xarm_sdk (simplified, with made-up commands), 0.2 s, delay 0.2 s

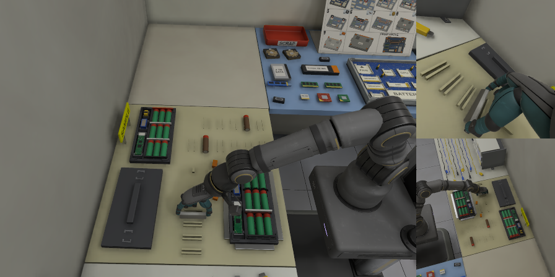R 577 119 818, 0 7 -100, 100 -2 0, 45, tips 13 1 104, 12 81 105, 6 37 54. Base. Camera 566 480 1558, -3 -64 -76, -100 0 4
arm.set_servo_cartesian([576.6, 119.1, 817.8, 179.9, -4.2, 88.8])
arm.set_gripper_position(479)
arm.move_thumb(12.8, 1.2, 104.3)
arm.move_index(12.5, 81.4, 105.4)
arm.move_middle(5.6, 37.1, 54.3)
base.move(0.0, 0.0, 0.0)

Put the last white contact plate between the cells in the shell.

arm.set_servo_cartesian([577.4, 122.3, 824.4, 178.5, 23.3, 88.0])
arm.set_gripper_position(325)
arm.move_thumb(13.2, 10.0, 104.6)
arm.move_index(12.7, 73.4, 106.8)
arm.move_middle(5.6, 37.1, 54.2)
base.move(0.2, -0.1, 0.0)
